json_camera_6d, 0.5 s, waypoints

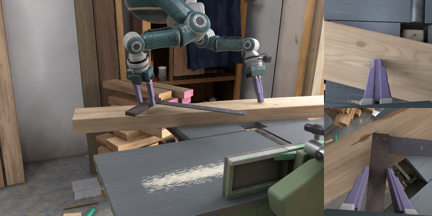R -56 -23 1061, 14 79 59, 91 12 -38, 38. L 407 -35 1222, 18 98 -3, -87 14 -47, 0. Camera 394, 0 -96 -29
{"right": {"position": [-0.056, -0.023, 1.061], "rotation": [0.378, -0.599, 0.706, 0.915, 0.124, -0.384], "gripper": 0.038}, "left": {"position": [0.407, -0.035, 1.222], "rotation": [0.457, -0.105, -0.883, -0.872, 0.145, -0.468], "gripper": 0.000}}

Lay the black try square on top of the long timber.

{"right": {"position": [-0.064, -0.031, 1.086], "rotation": [0.094, -0.624, 0.776, 0.995, 0.026, -0.100], "gripper": 0.000}, "left": {"position": [0.406, -0.032, 1.223], "rotation": [0.457, -0.101, -0.884, -0.872, 0.144, -0.468], "gripper": 0.000}}
